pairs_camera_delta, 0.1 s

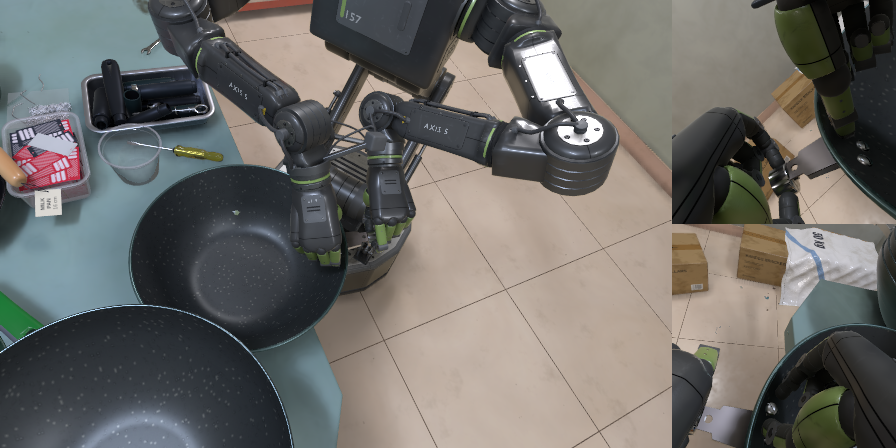R -1 43 745, 15 46 88, 2 89 -46, 9, tips 15 30 125, 15 65 126, 6 43 73, -10 41 64, -21 39 59. L 65 31 789, -11 74 67, -21 -67 71, 12, tips 17 -28 107, 18 -65 108, 6 -45 64, -10 -43 56, -22 -42 51. Camera 750, 16 -53 -83

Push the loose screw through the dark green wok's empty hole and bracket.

R: position x=-2 y=+0 z=+0 rotation rx=+0.2 ry=+0.3 rz=+0.2 grip=-1 thumb thumb_x=+0 thumb_y=+0 thumb_z=+0 index index_x=+0 index_y=+0 index_z=+0 middle middle_x=+0 middle_y=+0 middle_z=+0 ring ring_x=+0 ring_y=-1 ring_z=+1 little little_x=+0 little_y=+0 little_z=+0 | L: position x=+0 y=+0 z=+0 rotation rx=+0.0 ry=+0.0 rz=-0.1 grip=-12 thumb thumb_x=+0 thumb_y=-3 thumb_z=-1 index index_x=+1 index_y=+7 index_z=-4 middle middle_x=+0 middle_y=+0 middle_z=+0 ring ring_x=+0 ring_y=+0 ring_z=+0 little little_x=+0 little_y=+0 little_z=+0
